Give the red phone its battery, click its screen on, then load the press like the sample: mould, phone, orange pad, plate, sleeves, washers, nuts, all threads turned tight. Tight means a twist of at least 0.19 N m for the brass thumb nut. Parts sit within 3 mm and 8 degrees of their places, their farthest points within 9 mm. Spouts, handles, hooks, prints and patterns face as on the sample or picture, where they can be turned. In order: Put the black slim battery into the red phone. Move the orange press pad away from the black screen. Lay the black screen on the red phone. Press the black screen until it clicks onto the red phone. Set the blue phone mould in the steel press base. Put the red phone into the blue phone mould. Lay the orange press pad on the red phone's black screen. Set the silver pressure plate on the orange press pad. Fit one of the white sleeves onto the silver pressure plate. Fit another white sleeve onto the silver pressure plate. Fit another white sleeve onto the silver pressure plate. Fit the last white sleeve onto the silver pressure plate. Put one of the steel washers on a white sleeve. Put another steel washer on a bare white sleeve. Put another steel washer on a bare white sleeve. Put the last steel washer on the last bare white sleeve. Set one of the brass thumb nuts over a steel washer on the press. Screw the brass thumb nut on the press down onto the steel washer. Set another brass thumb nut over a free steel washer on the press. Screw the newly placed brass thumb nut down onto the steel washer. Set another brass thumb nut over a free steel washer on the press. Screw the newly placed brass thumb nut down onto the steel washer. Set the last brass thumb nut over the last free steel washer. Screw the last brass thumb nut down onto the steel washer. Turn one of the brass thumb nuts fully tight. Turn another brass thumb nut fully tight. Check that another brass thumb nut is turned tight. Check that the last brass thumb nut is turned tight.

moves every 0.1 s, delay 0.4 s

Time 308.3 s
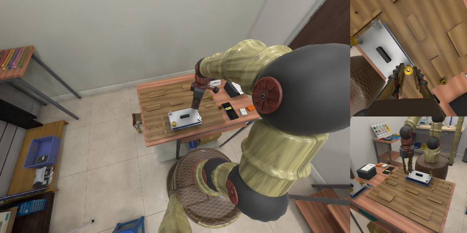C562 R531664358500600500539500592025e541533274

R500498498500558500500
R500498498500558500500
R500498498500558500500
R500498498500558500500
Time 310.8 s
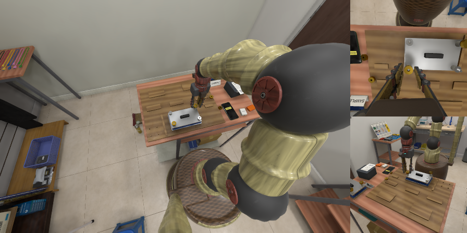C562 R531664359500600500406500467034e541533275

R501499499500442500500
R500498499500442500500
R500498499500442500500
R501498499500442500500
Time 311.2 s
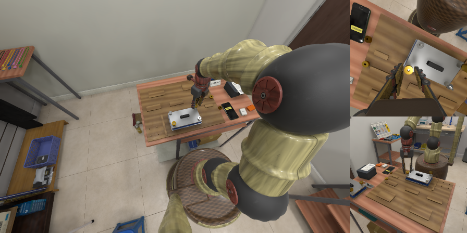C562 R531664358500600500435500424034e541533274

R501499500500442500500
R501499500500442500500
R501499499500441500500
R501499499500441500500
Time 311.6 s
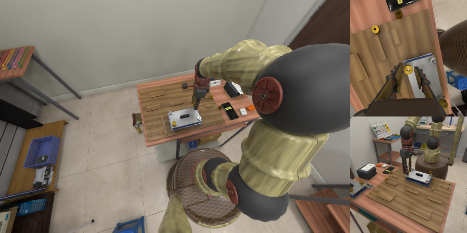C562 R531664358500600500513500401034e541533274

R501498499500442500500
R501498500500442500500
R501498500500442500500
R501499499500442500500
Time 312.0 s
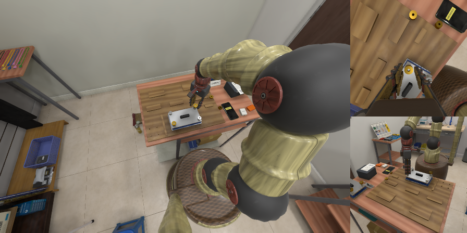C562 R531664358500600500582500443034e541533274

R501499499500442500500
R501499499500442500500
R501499499500442500500
R501499499500442500500
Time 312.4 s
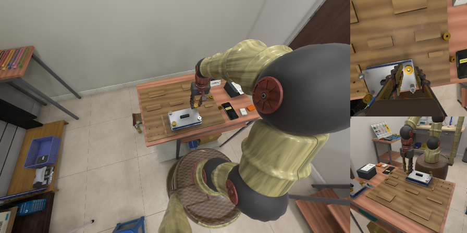C562 R531664359500600500597500523034e541533274

R501498499500442500500
R500498499500442500500
R500498499501442500500
R501499499501442500500
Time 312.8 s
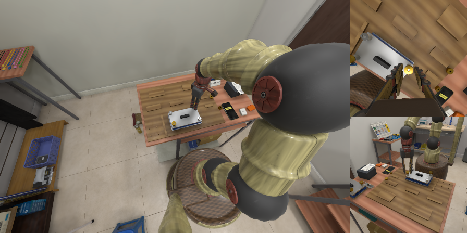C562 R531664358500600500548500587034e541533275

R501499499500442500500
R501499499500442500500
R501498500500442500500
R501498499500445500500
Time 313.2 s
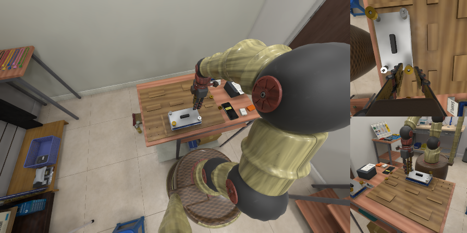C562 R531664358500600500468500595034e541533274

R500498499500465500500
R500499499500486500500
Re501503499
R501499499500500500484
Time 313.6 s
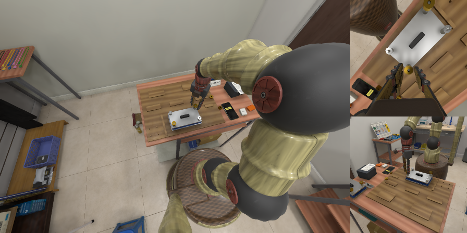C562 R531664358500600500408500540034e541533275

hold
hold
hold
hold
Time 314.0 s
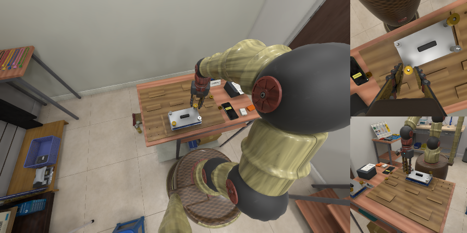C562 R531664358500600500400500509034e541533275

hold
hold
hold
hold
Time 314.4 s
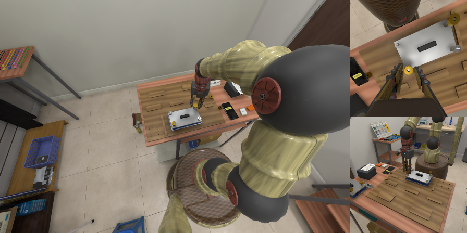C562 R531664358500600500400500509032e541533274

hold
hold
R501499500501500501490
R501499500501504501500
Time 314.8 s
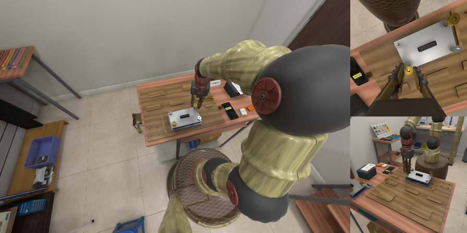C562 R531664358500600500400500509026e541533274

R501499500500523500500
R501499500500545500500
R501499499500556500500
R501499499500558500500
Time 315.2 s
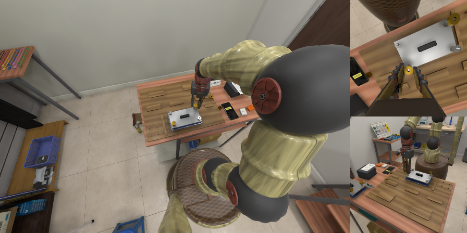C562 R531664358500600500400500509026e541533274

R501499499500558500500
R501499499500558500500
R501499499500558500500
R501499499500558500500
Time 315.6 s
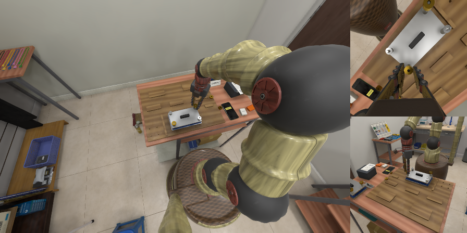C562 R531664359500600500413500549025e541533275

R501499499500558500500
R501499499500558500500
R501499499500558500500
R501499498500559500500
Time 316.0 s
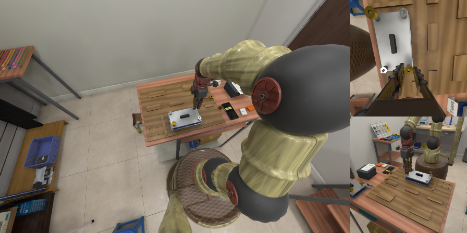C562 R531664358500600500488500599025e541533274

R501499498500559500500
R501499498500558500500
R501499498500558500500
R501498498500558500500
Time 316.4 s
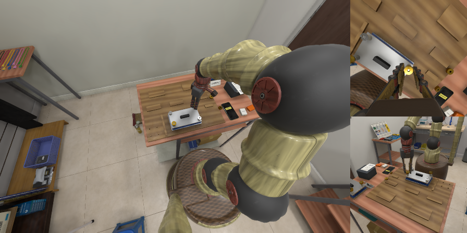C562 R531664359500600500565500576025e541533275

R501498498500558500500
R500498498500558500500
R500498498500558500500
R500498499500558500500
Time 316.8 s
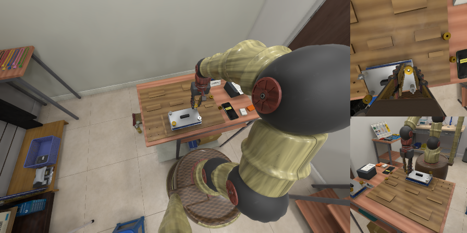C562 R531664358500600500600500502025e541533274

R501498499500558500500
R501498499500558500500
R501498499500559500500
R501498499500559500500
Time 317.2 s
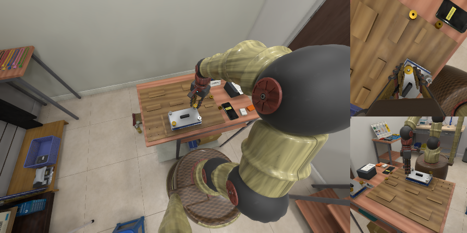C562 R531664358500600500569500427025e541533274

R501498499500558500500
R501498499500558500500
R501498499500558500500
R501498499500554500510
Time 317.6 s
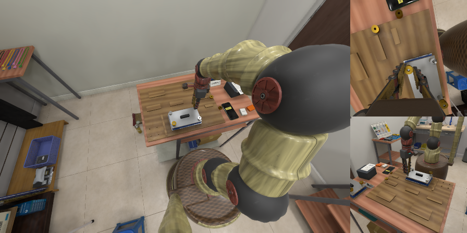C562 R531664358500600500492500400025e541533274

R501498499500535500508
R501498499500514500500
hold
hold
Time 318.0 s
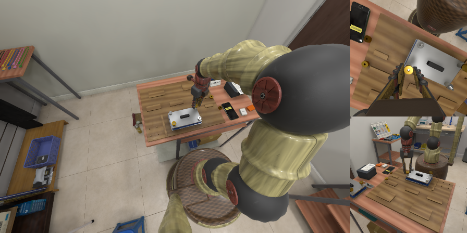C562 R531664358500600500421500439025e541533274

hold
hold
hold
R500499499500477500500
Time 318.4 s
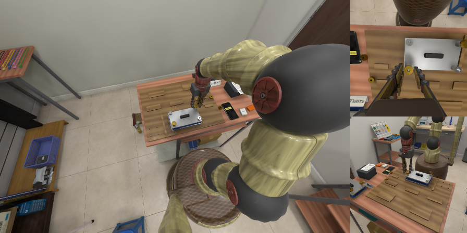C562 R531664358500600500406500467034e541533275

R501499499500454500500
R501499499500443500500
R501498499500442500500
R501498499500442500500
R501499499500442501500
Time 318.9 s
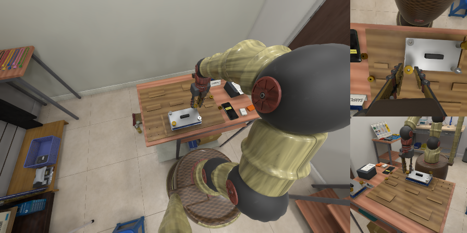C562 R531664359500600500410500456033e541533275

R501499499500442501500
R501499499500441500500
R501498499500441500500
R500498499500442500500
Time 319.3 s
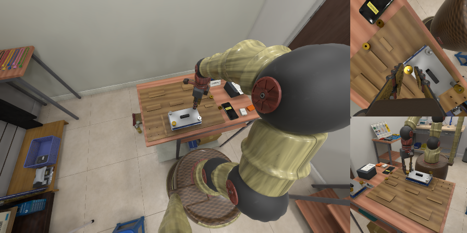C562 R531664359500600500471500404033e541533275

R501499499500442500500
R501499499500442500500
R501499499500442500500
R501498500500442500500
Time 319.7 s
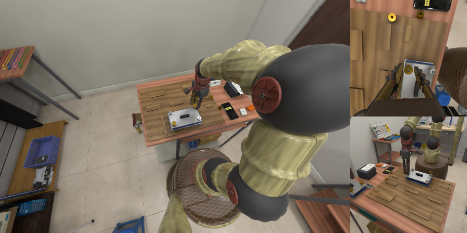C562 R531664358500600500552500415033e541533275

R501498500500442500500
R501499499500442500500
R500499499500442500500
R500499499500442500500
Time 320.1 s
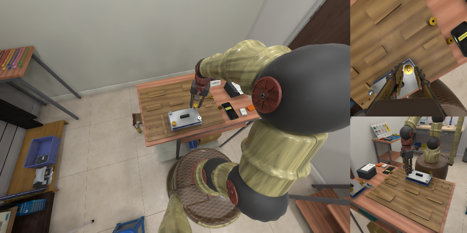C562 R531664358500600500598500481033e541533275

R501498499500442500500
R501499499500442500500
R501499499500442500500
R501499499500442500500
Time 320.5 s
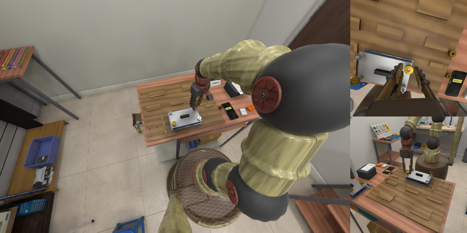C562 R531664358500600500580500560033e541533275

R501498499500442500500
R501498500500442500500
R500498500500442500500
R500499499500442501500
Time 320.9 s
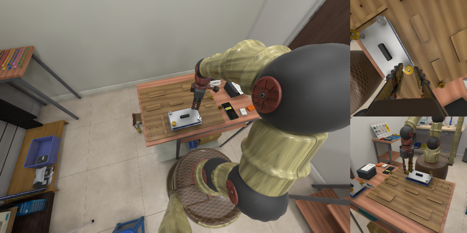C562 R531664358500600500509500600033e541533275

R501499499500442501500
R501499499500445500500
R501498499500465500500
R501498499500486500500
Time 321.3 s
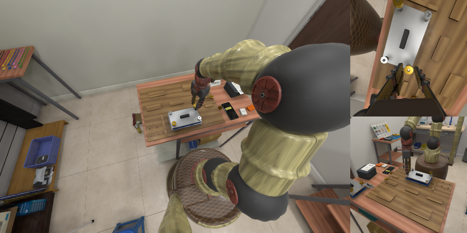C562 R531664359500600500432500574033e541533275

hold
R501499499501500500484
hold
hold
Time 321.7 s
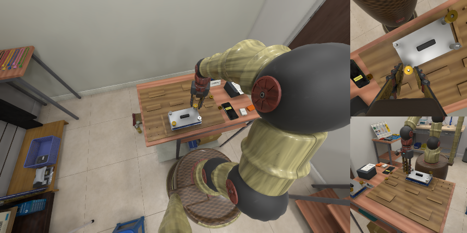C562 R531664358500600500401500511033e541533275

hold
hold
hold
hold
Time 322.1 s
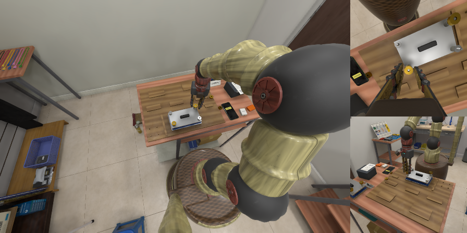C562 R531664358500600500400500509033e541533274

hold
hold
hold
hold
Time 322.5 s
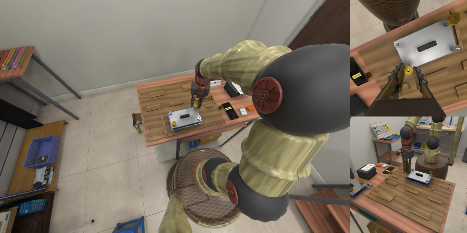C562 R531664358500600500400500509026e542533274

hold
R501499499500504500500
R501499499500523500500
R501499499500544500500
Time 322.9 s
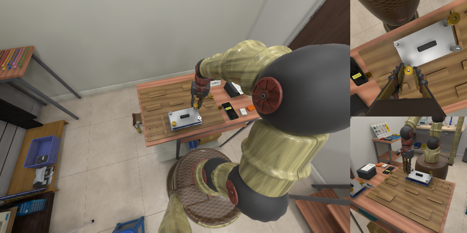C562 R531664358500600501400500509025e542533274

R502499499500556500500
R502499499500558500500
R502499499500558500500
R502499499500558501500
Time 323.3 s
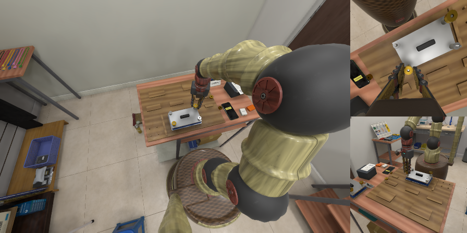C562 R531664358500600501402500522025e541533274

R502499499500558501500
R501499498500558500500
R501499498500558500500
R501499498500559500500
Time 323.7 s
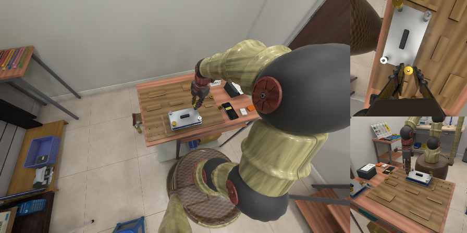C562 R531664358500600500449500586025e542533274

R501499498500559500500
R501499498500558500500
R501499498500558500500
R501499498500558500500
